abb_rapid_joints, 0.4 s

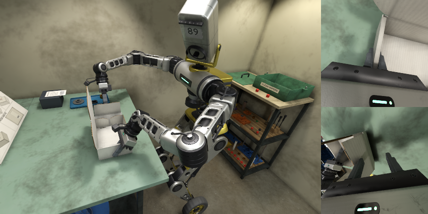R joints 89 50 -91 87 113 -73 32, 498 -188 102, 0 47 -88, 0 -88 -47, 64. L joints 80 37 -99 113 41 -75 86, 495 115 24, 58 1 -82, 1 -100 0, 9. Torso joints 343. Base. Camera 530 660 599, -35 -78 -52, -93 37 7
T_ROB_R: MoveAbsJ [89.5,50.5,-91.2,86.6,113.2,-72.7,32.0], vmax, fine, tool0;
T_ROB_R: g_MoveTo 63.5;
T_ROB_L: MoveAbsJ [80.2,37.0,-99.1,112.8,40.8,-74.7,86.4], vmax, fine, tool0;
T_ROB_L: g_MoveTo 9.2;
Set_torso [343.5];
Set_base [0.0,0.0,0.0];

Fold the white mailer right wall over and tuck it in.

T_ROB_R: MoveAbsJ [89.5,44.0,-91.2,89.8,108.5,-68.3,42.2], vmax, fine, tool0;
T_ROB_R: g_MoveTo 75.7;
T_ROB_L: MoveAbsJ [79.7,36.8,-99.5,112.8,39.5,-74.7,87.1], vmax, fine, tool0;
T_ROB_L: g_MoveTo 0.0;
Set_base [0.0,0.1,0.0];
